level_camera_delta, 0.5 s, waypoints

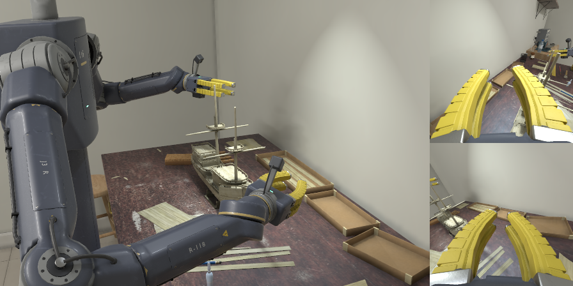R 160 429 980, 54 7 84, 78 33 -53, 18. L 31 322 1576, 79 7 -61, -60 -13 -79, 42. Camera 666, -1 31 95, 100 4 0

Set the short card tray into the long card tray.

R539493530509519522497 L499500500589508431484
